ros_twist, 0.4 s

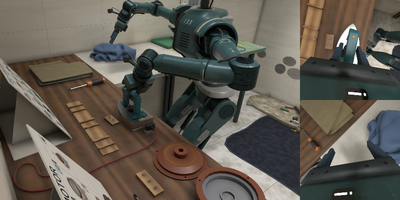R 449 -313 181, 48 -4 -87, -9 -100 0, 100. L 396 272 106, 21 -46 -86, -91 -42 0, 41. Base. Camera 494 1134 558, -17 -86 -48, -98 17 4

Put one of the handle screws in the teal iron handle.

right_twist: {linear: {x: 0.000, y: 0.000, z: 0.000}, angular: {x: 0.00, y: 0.00, z: 0.00}}
right_gripper: {position: 0.100}
left_twist: {linear: {x: -0.001, y: 0.000, z: 0.026}, angular: {x: 0.01, y: 0.01, z: 0.01}}
left_gripper: {position: 0.041}
cmd_vel: {linear: {x: 0.000, y: 0.000}, angular: {z: 0.000}}
